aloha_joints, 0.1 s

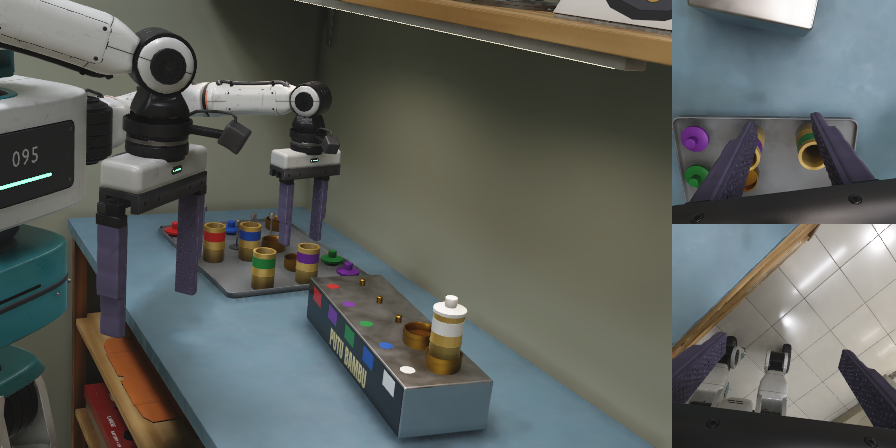R joints 149 19 -135 97 -36 74 -133, 424 -121 261, 0 0 -100, 0 -100 0, 128. L joints 90 104 -82 102 92 -98 -30, 293 574 126, 0 0 -100, -48 -87 0, 61. Torso joints 373. Base. Camera 911 -870 637, -34 89 -29, 92 38 9
[1.575, 1.811, -1.426, 1.785, 1.600, -1.711, -0.530, 0.48, 2.599, 0.329, -2.356, 1.701, -0.621, 1.294, -2.319, 1.00, 0.373, 0.000, 0.000, 0.000]

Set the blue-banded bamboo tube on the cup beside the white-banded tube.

[1.595, 1.929, -1.452, 1.763, 1.585, -1.710, -0.670, 0.48, 2.598, 0.329, -2.357, 1.702, -0.623, 1.292, -2.319, 1.00, 0.374, 0.000, 0.000, 0.000]
